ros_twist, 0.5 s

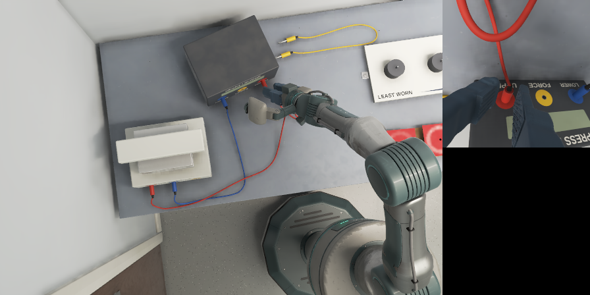R 624 191 962, 49 39 -78, -20 92 33, 22. Base. Camera 336 393 2311, 11 -2 -99, -21 -98 -1

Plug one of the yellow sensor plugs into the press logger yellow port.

twist: {linear: {x: 0.032, y: -0.090, z: 0.132}, angular: {x: 0.06, y: -0.21, z: 0.55}}
gripper: {position: 0.022}
cmd_vel: {linear: {x: 0.000, y: 0.000}, angular: {z: 0.000}}
